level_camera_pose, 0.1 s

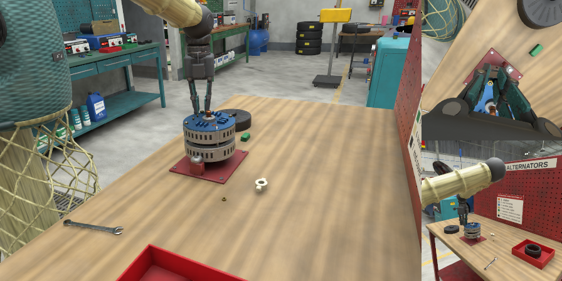R -37 274 828, 0 100 -1, 100 0 -4, 17. Camera 424, -2 42 91, 100 4 0
R491569457500600499600500496017

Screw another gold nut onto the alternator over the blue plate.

R489569457500600499592500540017
